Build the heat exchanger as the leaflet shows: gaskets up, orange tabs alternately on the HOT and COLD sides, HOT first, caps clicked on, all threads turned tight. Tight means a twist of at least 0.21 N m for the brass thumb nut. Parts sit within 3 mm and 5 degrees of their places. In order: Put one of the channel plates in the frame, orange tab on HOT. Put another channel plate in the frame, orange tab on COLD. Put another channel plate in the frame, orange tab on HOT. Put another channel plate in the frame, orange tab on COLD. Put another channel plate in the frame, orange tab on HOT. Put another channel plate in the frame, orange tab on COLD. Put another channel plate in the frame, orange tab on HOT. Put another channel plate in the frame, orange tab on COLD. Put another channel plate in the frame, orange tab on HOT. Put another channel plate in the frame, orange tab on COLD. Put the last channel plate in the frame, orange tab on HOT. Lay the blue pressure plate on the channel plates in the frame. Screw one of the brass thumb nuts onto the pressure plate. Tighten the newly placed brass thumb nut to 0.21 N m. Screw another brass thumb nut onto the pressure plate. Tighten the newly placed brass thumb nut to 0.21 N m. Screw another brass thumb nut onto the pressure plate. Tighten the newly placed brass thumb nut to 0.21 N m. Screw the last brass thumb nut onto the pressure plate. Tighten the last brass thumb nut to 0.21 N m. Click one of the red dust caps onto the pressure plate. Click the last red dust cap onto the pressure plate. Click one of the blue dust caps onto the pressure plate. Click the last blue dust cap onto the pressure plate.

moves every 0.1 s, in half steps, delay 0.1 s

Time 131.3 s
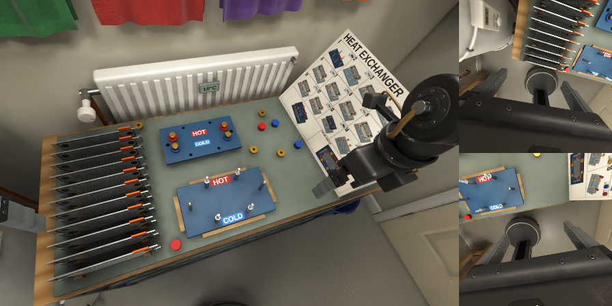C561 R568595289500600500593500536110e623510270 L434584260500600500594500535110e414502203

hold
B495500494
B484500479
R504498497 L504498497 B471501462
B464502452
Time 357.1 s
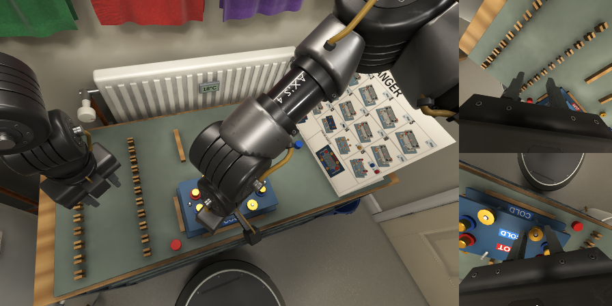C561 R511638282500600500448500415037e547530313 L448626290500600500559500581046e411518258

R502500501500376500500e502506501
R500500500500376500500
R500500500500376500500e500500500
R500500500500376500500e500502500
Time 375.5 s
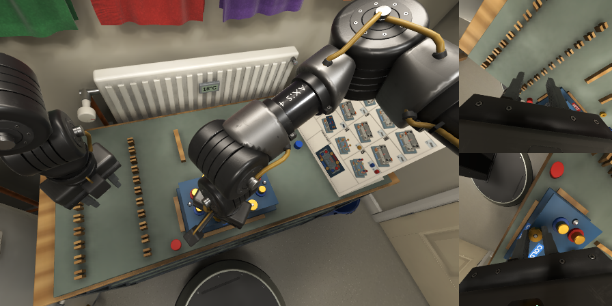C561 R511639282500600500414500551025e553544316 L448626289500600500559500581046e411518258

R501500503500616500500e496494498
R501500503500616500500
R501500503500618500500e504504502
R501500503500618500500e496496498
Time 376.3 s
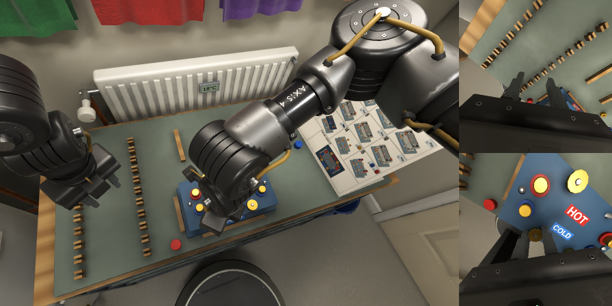C561 R511639282500600500550500587025e553544316 L447626289500600500559500581046e411519258

R502500501500516500500
hold
hold
R502500501500500500511
hold
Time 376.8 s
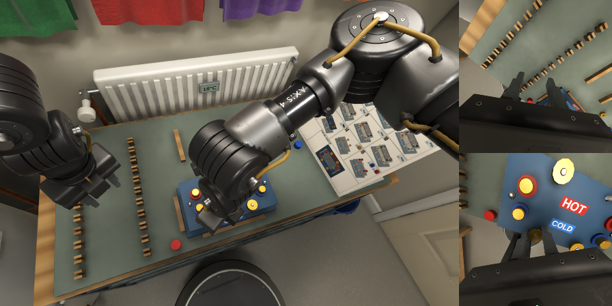C561 R511639282500600500561500579025e554546316 L447626290500600500559500581046e411518258

hold
hold
R500500500500492500500
R498500499500456500500
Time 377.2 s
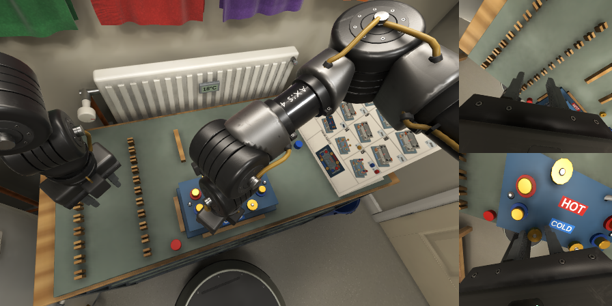C561 R511639282500600500561500579036e554546316 L448626290500600500559500581046e411518258

R499500497500414500500
R501500498500390500500e489478495
R501500498500382500500
R500500500500382500500
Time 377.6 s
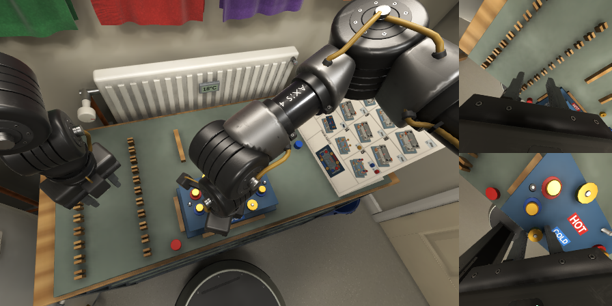C561 R511639282500600500510500599036e553544316 L448626290500600500559500581046e411518258

R500502500500382500500e488476496
R499498502500384500500
R502498501500384500500
R500496500500382500500
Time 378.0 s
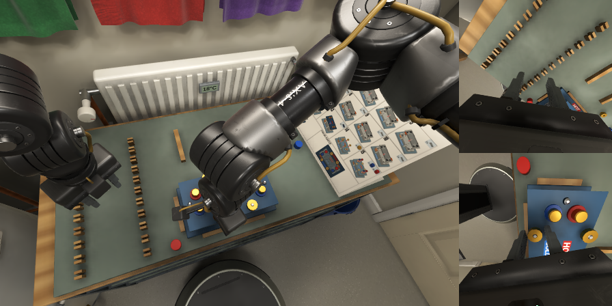C561 R511639282500600500437500578036e551539315 L448626289500600500559500581046e411519258

R501500498500382500500e485478490
R500500500500382500500
R500500500500382500500
R500502500500382500500
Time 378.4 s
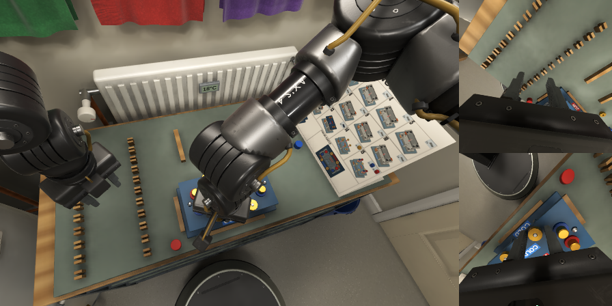C561 R511639282500600500401500510036e549534314 L448626290500600500559500581046e411518258

R500500500500382500500e496492498
R502500501500382500500
R500500500499382502500e504506502
R500498500499384502500e504504502
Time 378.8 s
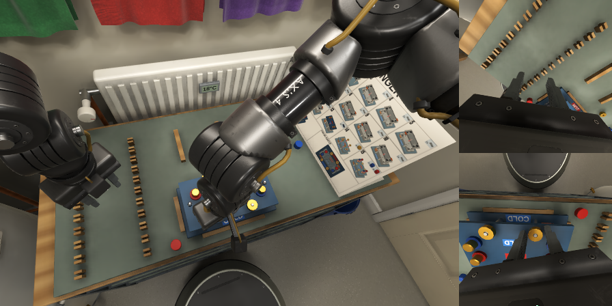C561 R511639282501600500423500437036e547532313 L448626290500600500559500581046e411518258

R500498500499384502500
R502500501500382500500e500500500
R501500498500384500500e500504500
R499500497500384500500
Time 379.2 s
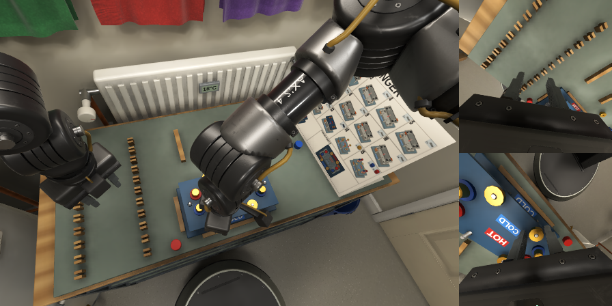C561 R511639282500600500490500401036e548532313 L448626290500600500559500581046e411518258

R500498500502382501500e498496499
R502500501500382500500e500500500
R500500500500382500500
R501500503500382500500e506504505
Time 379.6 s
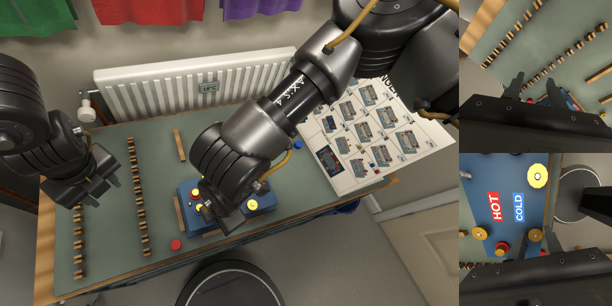C561 R511639282500600500563500422036e547532313 L448626290500600500559500581046e411518258

R500500500500382500500
R501500498500382500500
R500500500500390500500
R498500499500426500500
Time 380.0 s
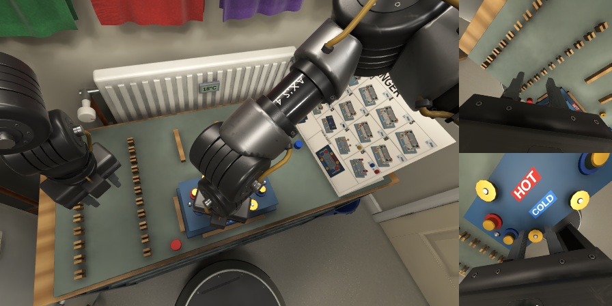C561 R511639282500600500599500490036e547531313 L448626290500600500559500581046e411518259

R500500500500468500500
hold
R502498501500500500464
hold
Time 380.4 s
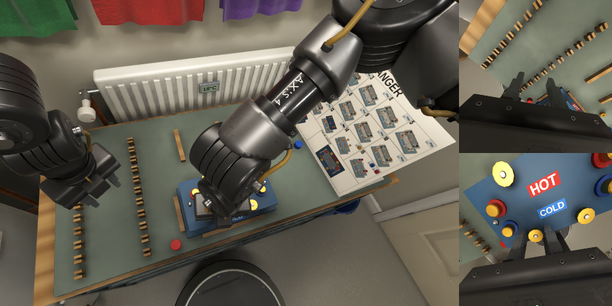C561 R511639282500600500599500513036e546530312 L448626290500600500559500581046e411518258

hold
R499500497
hold
hold
R501500498500508500500
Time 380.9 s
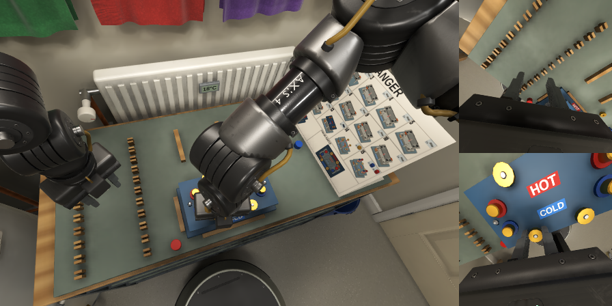C561 R511639282500600500599500513025e546530312 L448626290500600500559500581046e411518258

R501500498500544500500
R501500498500586500500
R501500498500612500500
R501500498500620500500
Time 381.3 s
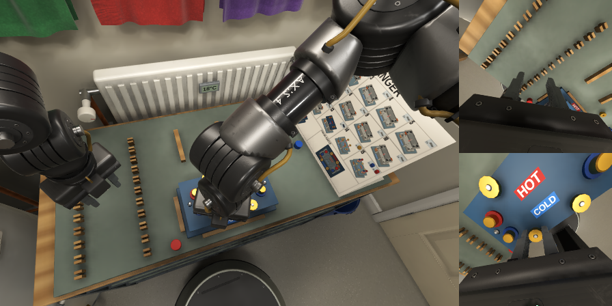C561 R511639282500600501597500477025e547531313 L448626290500600500559500581046e411518259

R498500499500622500500
R498500499500620500500
R498500499500618500500
R498500499499620502500e509520505
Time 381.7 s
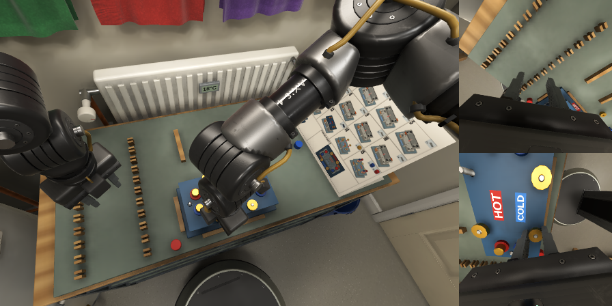C561 R511639282500600500552500414025e550537315 L448626290500600500559500581046e411518258

R497500501499620502500
R497500501500620500500
R497500501500618500500
R497500501500618500500
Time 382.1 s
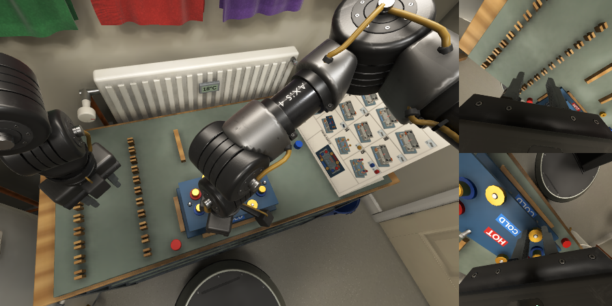C561 R511639282500600500474500403025e552541316 L448626289500600500559500581046e411518258

R496500503500620500500
R498500504500620500500e502500501
R498500504500620500500e498494499
R498500504502618501500
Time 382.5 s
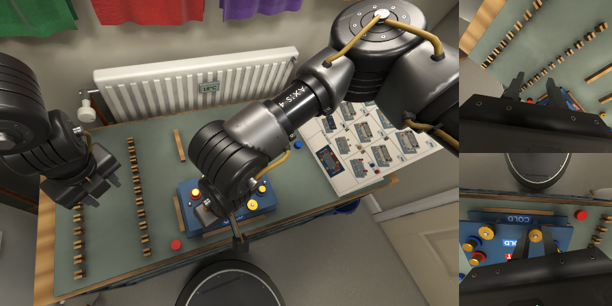C561 R511639281500600500413500450025e553545316 L448626289500600500559500581046e411518258

R498500504502620501500e502502501
R500500504500620500500e496494498
R500500504500620500500
R500500504500620500500e505504503
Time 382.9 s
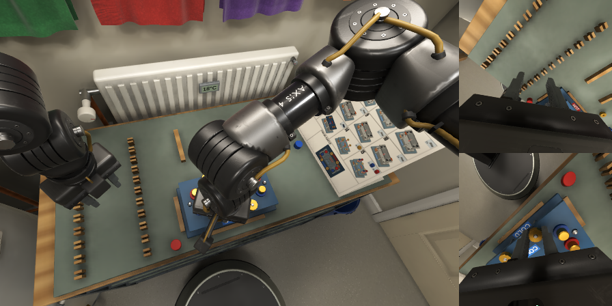C561 R511639281500600500404500527025e553544316 L448626289500600500559500581046e411518258

R500500504500620500500e496496498
R501500503501620498500
R503500504501620498500e502504501
R503500504500612500500e496496498
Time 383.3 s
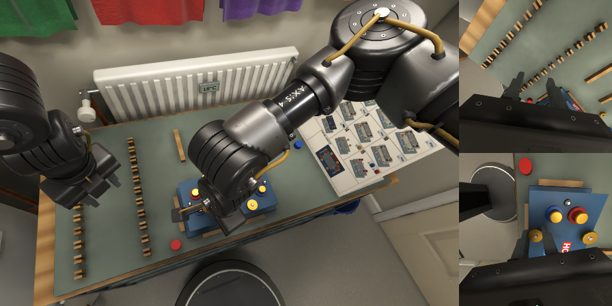C561 R511639281500600500452500588025e553544316 L448626290500600500559500581046e411518258

R502500501500576500500
R499500502500536500500e493490496
hold
hold
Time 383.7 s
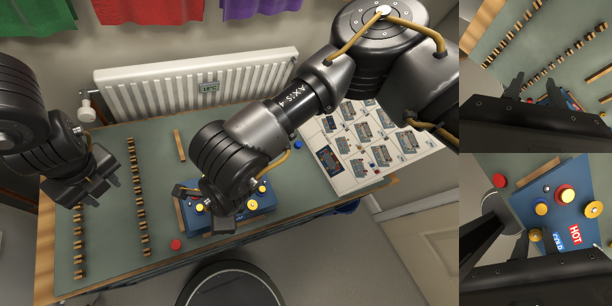C561 R511639282500600500493500600027e553543316 L448626290500600500559500581046e411518258

hold
R499500502500502500510
R499500502500502500509
hold
hold
